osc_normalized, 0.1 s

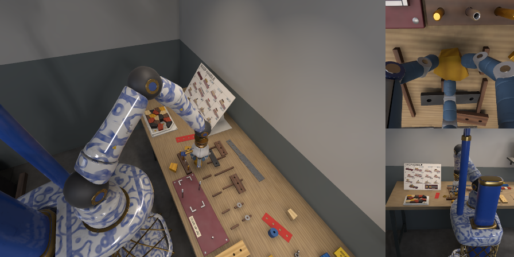R 496 108 45, 0 0 -100, 51 86 0, 33, tips 0 -24 146, 22 12 146, -20 12 146. Base. Camera 222 -316 842, 32 60 -74, 90 -43 4

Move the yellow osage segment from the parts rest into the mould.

[-0.031, 0.138, 0.085, 0.000, -0.003, -0.153, 0.75, 0.000, 0.000, 0.000, 0.000, 0.000, 0.000, 0.000, 0.000, 0.000, 0.000, 0.000, 0.000]
